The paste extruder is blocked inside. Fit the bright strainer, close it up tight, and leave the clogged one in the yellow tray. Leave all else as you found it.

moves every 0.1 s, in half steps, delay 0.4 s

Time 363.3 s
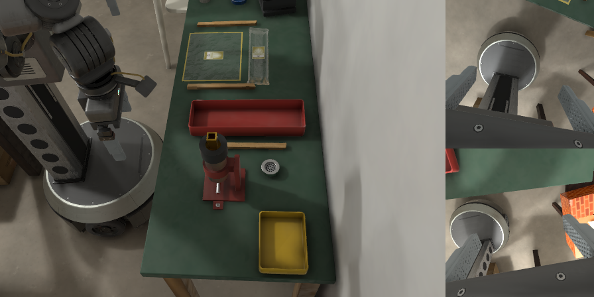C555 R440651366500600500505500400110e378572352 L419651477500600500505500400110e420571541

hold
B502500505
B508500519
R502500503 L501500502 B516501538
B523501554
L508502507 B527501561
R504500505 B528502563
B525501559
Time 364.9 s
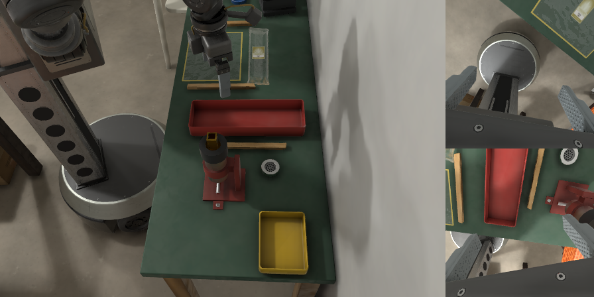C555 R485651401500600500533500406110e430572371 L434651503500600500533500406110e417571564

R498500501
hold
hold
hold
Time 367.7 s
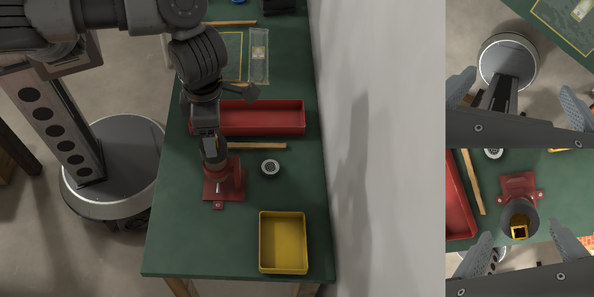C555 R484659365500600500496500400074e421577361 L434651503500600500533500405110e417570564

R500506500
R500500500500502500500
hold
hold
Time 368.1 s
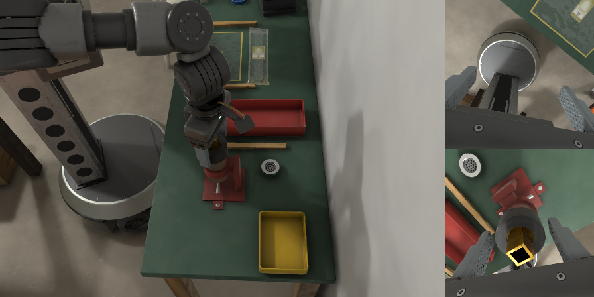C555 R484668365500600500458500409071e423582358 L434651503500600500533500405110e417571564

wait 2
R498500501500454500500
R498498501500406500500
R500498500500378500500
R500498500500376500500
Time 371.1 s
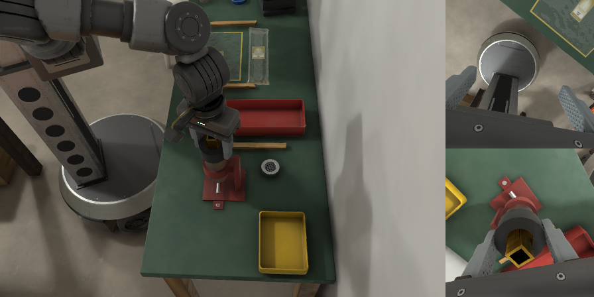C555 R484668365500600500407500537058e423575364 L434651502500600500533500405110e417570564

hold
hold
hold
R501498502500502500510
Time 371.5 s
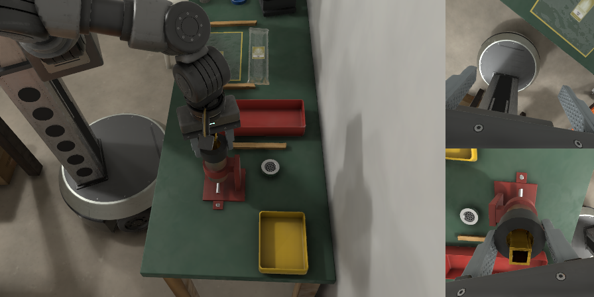C555 R484668365500600500404500473058e423574366 L434651503500600500533500405110e417570564

R501498502500510500500
R500498503500550500500
R498500501500592500500
R499500498500618500500
R499500498500622500500
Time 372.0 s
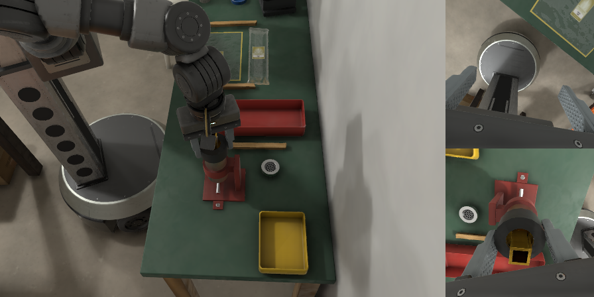C555 R484668365500600500404500472062e423573366 L434651503500600500533500405110e417571564

R500500500500624500500
R500500503500624500500
R500500500500624500500
R500500500500624500500
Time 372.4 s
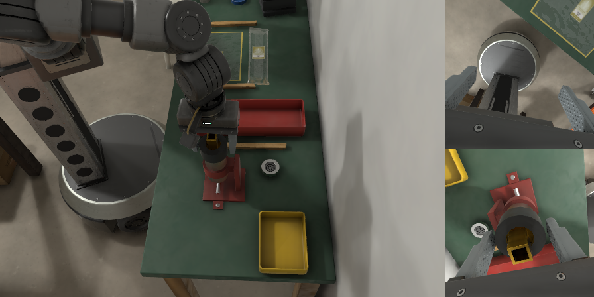C555 R484668365500600500405500532068e423577362 L434651503500600500533500405110e417571564

R500500500500624500500
R500500500500624500500
R500500500500624500500e500504497
R500500500500624500500
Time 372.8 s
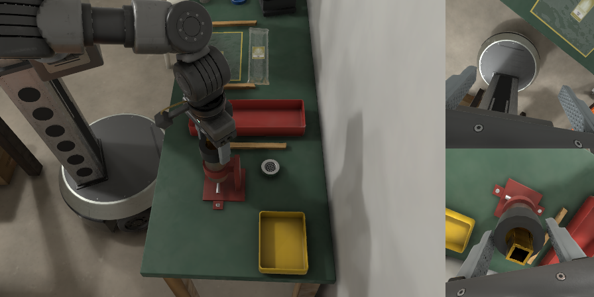C555 R484668366500600500450500587068e423580360 L434651503500600500533500405110e417571564

R498498501498622501500e501500502
R500498503500622500500e501496504
R500500500500624500500
R500500500500624500500e500504497
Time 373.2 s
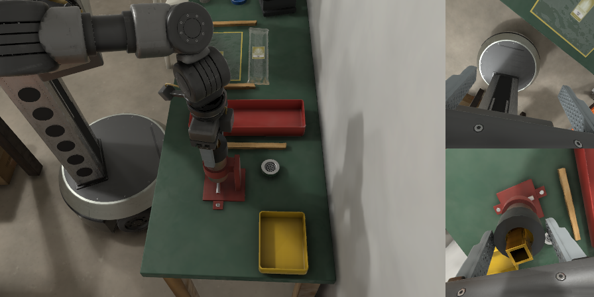C555 R484668365500600500541500591068e423583357 L434651502500600500533500405110e417571564

R500500500500622500500e501498502
R499500498500624500500
R498500501500624500500e500496503
R500500503500624500500e501496504
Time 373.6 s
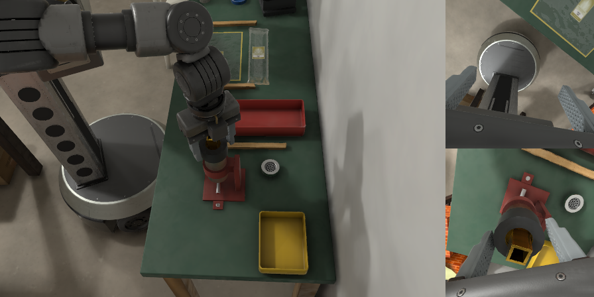C555 R484668365500600500592500540068e423583357 L434651503500600500533500405110e417571564

R498498501501624502500
R500500500500624500500e502502499
R500500500500624500500e501498502
R499500498500622500500
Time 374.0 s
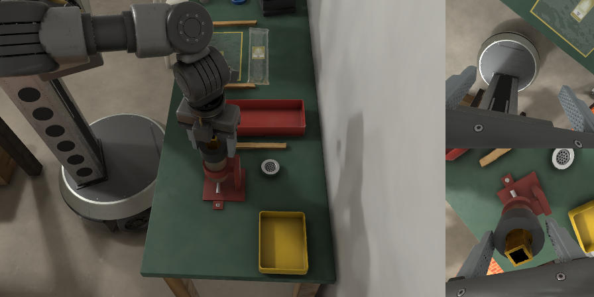C555 R484668365500600500587499450068e423583357 L434651503500600500533500405110e417571564

R498498501500622500500e500496503
R500500500500616500477
R500500500500578500500
R501500502500528500500e500500500
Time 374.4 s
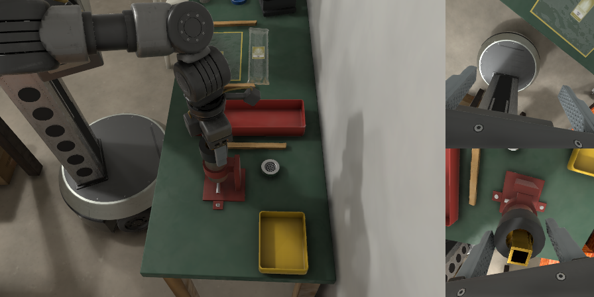C555 R484668365500600500521500402068e423583357 L434651503500600500533500405110e417571564

R500498500500462500500
R498498501500410500500
R498498501500382500500
R500498500500376500500
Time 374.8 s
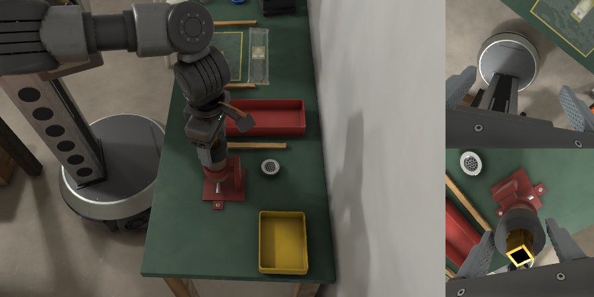C555 R484668365500600500458500409059e423583357 L434651503500600500533500405110e417571564

R500498500500374500500e500474523
R500498500500376500500
R500498500500376500500
R500498500500376500500
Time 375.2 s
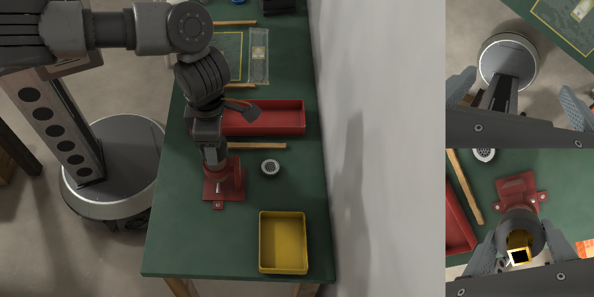C555 R484668365500600500504500400057e423581359 L434651503500600500533500405110e417571564

R500498500500374500500
R500498500500376500500e501494507
R500498500500376500500
R502498499500376500500e500504497
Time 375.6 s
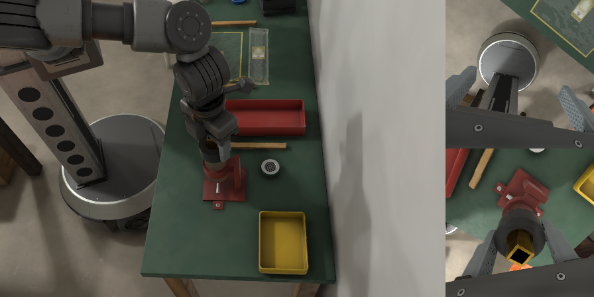C555 R484668365500600500583500445057e423576363 L434651503500600500533500405110e417571564

R502498499500376500500
R502498499500376500500e502504496
R502498499500376500500e502500499
R502498499500376500500
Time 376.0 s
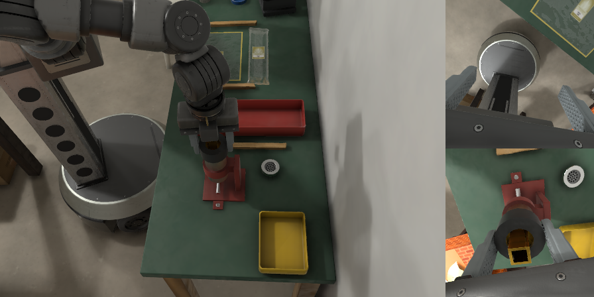C555 R484668366500600500599500515057e423575365 L434651503500600500533500405110e417571564

R502498499500376500500e501500502
R503498500500376500500
R503498500500376500500e500504497
R503498500500376500500e502500499
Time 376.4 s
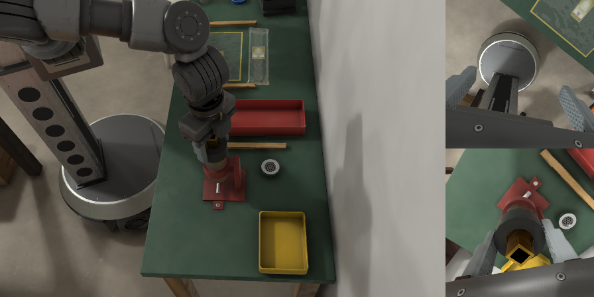C555 R483667365500600500546500589057e423574365 L434651503500600500533500405110e417570564

R503498500500376500500e502500499
R501498502500376500500e502502499
R501498502500376500500
R501498502500376500500e502502499
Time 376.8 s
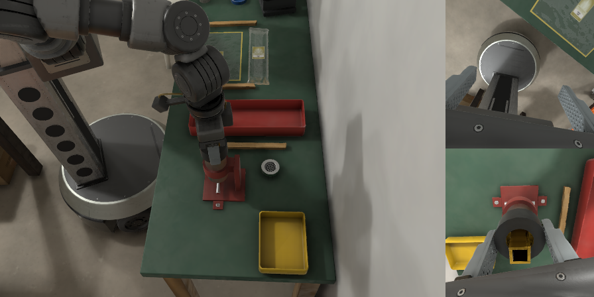C555 R483667365500600500465500594057e423575364 L434651503500600500533500405110e417571564

R501498502500376500500
R501498502500382500500
R501498502500422500500e502492509
hold
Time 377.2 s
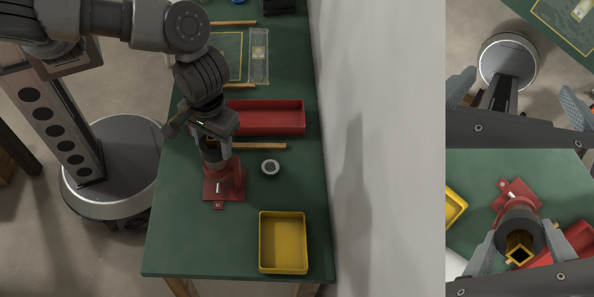C555 R484667365500600500407500537057e423574365 L434651502500600500533500405110e417571564

hold
R501498502500500500500
hold
R501498502500500500510
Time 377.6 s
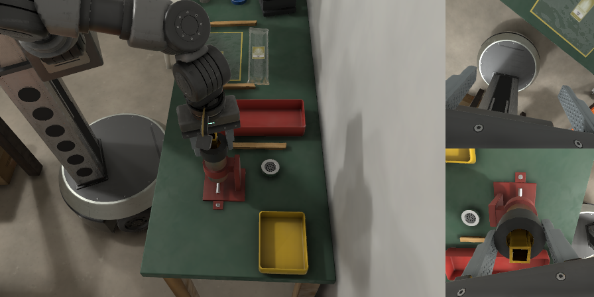C555 R484667365500600500403500475057e423573366 L434651503500600500533500405110e417570564

hold
R501498502500526500500
R500498503500572500500
R498500501500608500500
R500500500500620500500
R499500498500624500500
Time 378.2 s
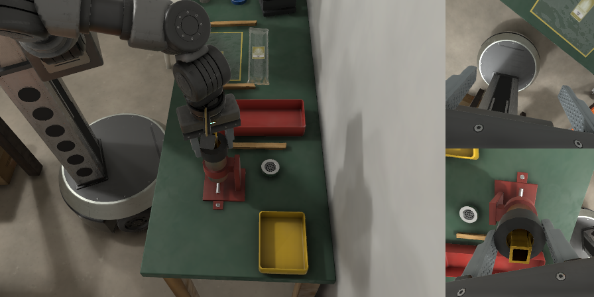C555 R484667365500600500404500473066e423574366 L434651503500600500533500405110e417570564

R500500500500624500500
R498500501500624500500
R501498502500624500500
R500498500500624500500
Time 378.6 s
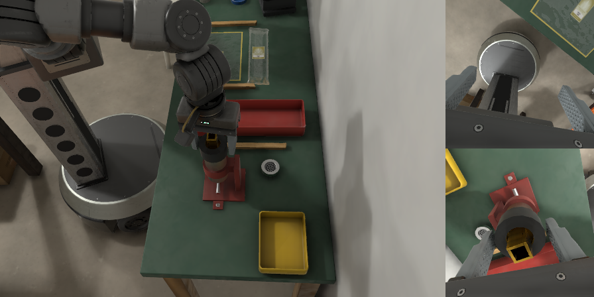C555 R484667365500600500409500541067e423577362 L434651503500600500533500405110e417570564

R500500500500624500500
R498502501500624500500e502508496
R500500500498624501500
R500498500498624501500
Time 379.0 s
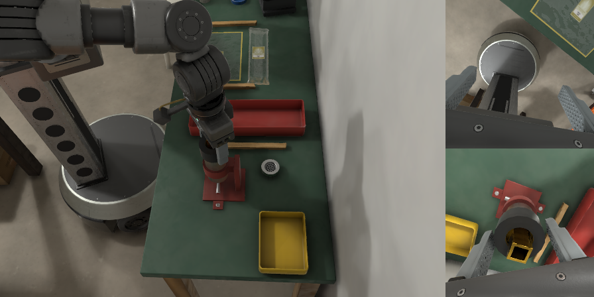C555 R484667365500600500469500595067e423581358 L434651503500600500533500405110e417571564

R501498502500624500500e501498502
R500500500500624500500
R498500501500624500500e500498500
R498500501500624500500e500496503
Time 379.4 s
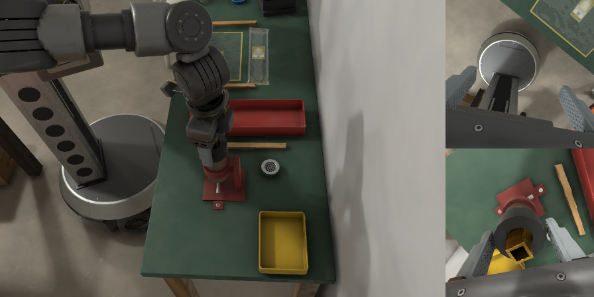C555 R484667365500600500550500587067e423583357 L434651503500600500533500405110e417571564

R500500500500622500500
R500500500500624500500e500498503
R500500500500626500500e501496504
R497500500500624500500
